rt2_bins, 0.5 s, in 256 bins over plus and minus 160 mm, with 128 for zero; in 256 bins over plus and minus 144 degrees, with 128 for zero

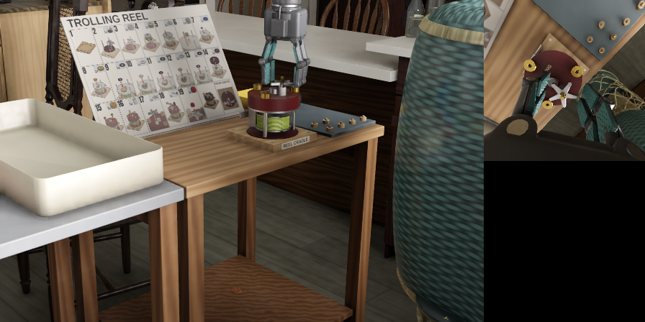R 564 -100 147, 0 0 -100, -95 -30 0, 61. Camera -363 1101 473, 62 -71 -33, -75 -66 1

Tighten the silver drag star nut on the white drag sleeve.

0 130 132 128 128 128 184 116
